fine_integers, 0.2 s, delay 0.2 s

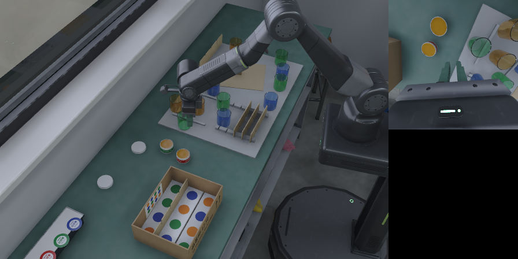R 651 124 938, 0 0 -100, 25 -97 0, 15. Base. Camera 310 1194 2066, 20 -66 -72, -96 -28 -1
65082,12419,93825,-31130,-3923,15,1484,0,0,0

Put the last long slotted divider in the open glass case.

66165,4399,93872,-31430,831,56,1484,7,14,0
